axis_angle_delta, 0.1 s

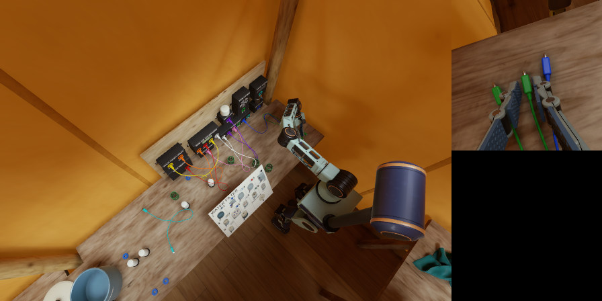R 393 -310 30, -55 3 -83, 5 100 0, 21. Base. Camera 200 582 1453, 32 -25 -91, -68 -73 -3

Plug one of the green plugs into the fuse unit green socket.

position: 0.0 0.0 -0.5; rotation: -0.42 -0.90 -0.12 0.1
